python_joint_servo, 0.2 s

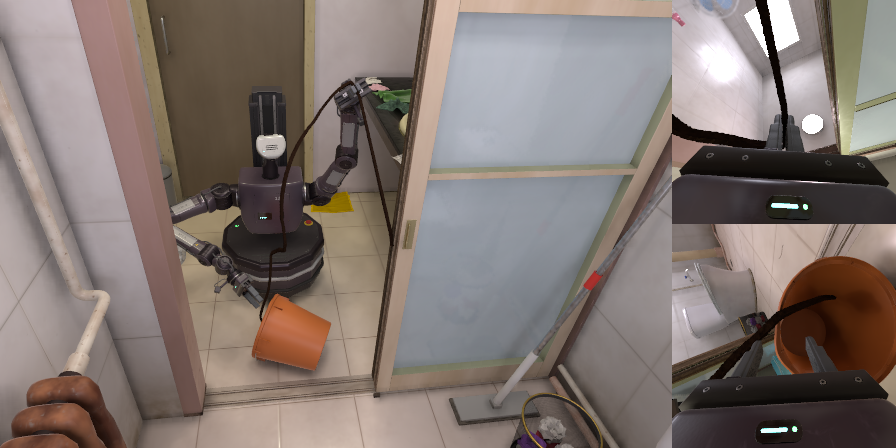R joints 75 65 -93 121 -15 -14 0, 534 -69 302, 60 64 -48, -43 -24 -87, 62. L joints 152 22 -78 30 -39 -9 57, 569 266 1174, 89 -7 46, -17 87 47, 4. Torso joints 31. Camera 1818 22 1556, -82 13 -56, 13 99 4
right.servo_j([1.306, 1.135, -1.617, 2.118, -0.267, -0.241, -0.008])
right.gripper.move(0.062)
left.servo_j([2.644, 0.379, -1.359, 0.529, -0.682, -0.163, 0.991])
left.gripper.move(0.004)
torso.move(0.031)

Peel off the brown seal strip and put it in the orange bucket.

right.servo_j([1.291, 1.131, -1.605, 2.109, -0.251, -0.238, 0.053])
left.servo_j([2.645, 0.378, -1.358, 0.535, -0.673, -0.164, 0.991])
left.gripper.move(0.000)
